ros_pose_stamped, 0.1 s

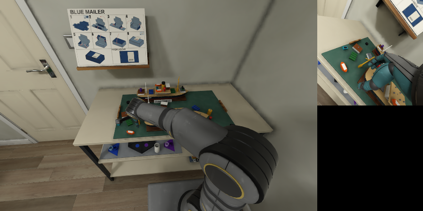R 427 229 157, -1 1 -100, 99 11 -1, 54, tips 13 6 105, 18 73 106, 3 73 105. Base. Head -5 44. Camera 21 153 645, 72 -6 -69, -8 -100 0
pose: {position: {x: 0.4273, y: 0.2291, z: 0.1570}, orientation: {x: -0.668, y: -0.744, z: 0.000, w: 0.007}}
gripper: {position: 0.0538}
thumb: {thumb_x: 0.0130, thumb_y: 0.0065, thumb_z: 0.1048}
index: {index_x: 0.0180, index_y: 0.0730, index_z: 0.1056}
middle: {middle_x: 0.0032, middle_y: 0.0729, middle_z: 0.1055}
base: {forward: 0.0000, left: 0.0000, turn_left: 0.000}
head: {pan: -0.082, tilt: 0.760}

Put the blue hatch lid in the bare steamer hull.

pose: {position: {x: 0.4629, y: 0.1571, z: 0.1573}, orientation: {x: -0.640, y: -0.768, z: 0.001, w: 0.007}}
gripper: {position: 0.0709}
thumb: {thumb_x: 0.0131, thumb_y: -0.0026, thumb_z: 0.1045}
index: {index_x: 0.0180, index_y: 0.0808, index_z: 0.1054}
middle: {middle_x: 0.0032, middle_y: 0.0809, middle_z: 0.1054}
head: {pan: -0.083, tilt: 0.760}
